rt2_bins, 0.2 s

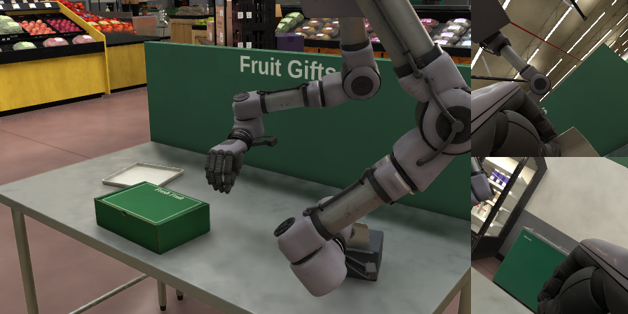R 274 -159 953, 4 54 -84, 27 81 53, 0, tips 15 41 125, 21 51 126, 5 50 125, -11 51 122, -29 52 109. L -26 13 963, -12 -85 -50, 7 50 -86, 0, tips 15 -41 123, 21 -51 126, 5 -53 125, -11 -47 121, -28 -49 110. Base. Camera -18 1019 1423, 21 -93 -31, -98 -22 -2

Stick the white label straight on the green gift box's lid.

0 128 128 128 128 128 128 255 128 128 128 128 128 128 128 128 128 128 128 128 128 128 128 129 137 147 128 128 128 255 128 128 128 128 128 128 128 128 128 128 128 128 128 128 128 128 128 128
